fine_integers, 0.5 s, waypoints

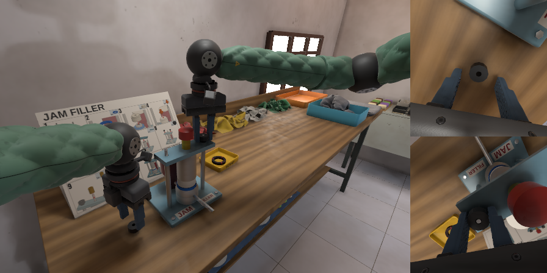R 727 -42 199, 0 0 -100, 34 94 0, 28. L 726 191 44, 0 0 -100, -97 -26 0, 50. Base. Camera 330 309 443, 68 -61 -42, -66 -75 2
72714,-4200,19918,-5365,-30924,-21,2798,72587,19069,4395,24896,-19118,55,4978,0,0,0

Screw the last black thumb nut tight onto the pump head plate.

72778,-4140,20030,-8254,-30272,-9,0,72571,19019,4369,24903,-19125,42,4978,0,6,8
